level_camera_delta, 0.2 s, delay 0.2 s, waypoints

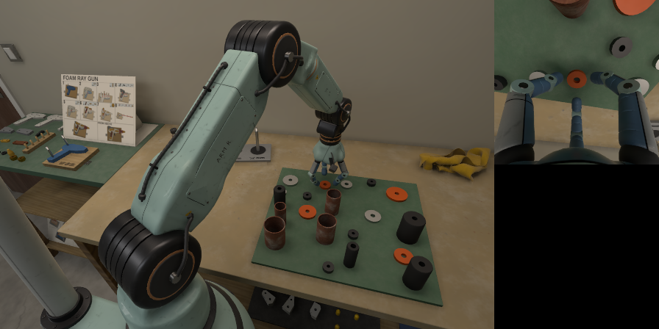R 201 621 682, 1 100 0, -82 0 58, 49, tips 0 -32 147, 28 16 147, -28 16 147. Base. Camera 664, -6 62 78, 100 9 0

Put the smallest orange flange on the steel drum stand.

R500519501500500500501t500500500i500500500m500500500 B500500500
